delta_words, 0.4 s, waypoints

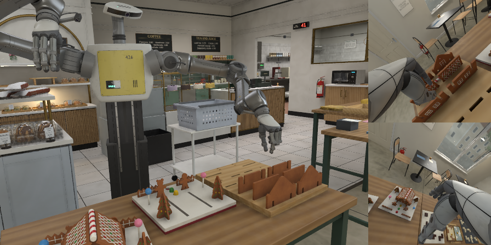R -386 -26 823, 0 100 0, 23 0 -97, 104, tips 9 -10 133, 25 112 135, 7 113 135, -11 113 131. L 341 334 1083, 1 100 -5, -36 5 93, 9, tips 16 -33 134, 17 -68 135, 7 -47 80, -11 -43 71. Base. Camera 1298, -1 19 98, 100 4 0

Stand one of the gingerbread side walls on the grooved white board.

R near 1 L right 56 down 41 away 29 tipaway 1 ccw 14 tipright 1 open 1t500499500i500500500m500500500r500500499 B500500500
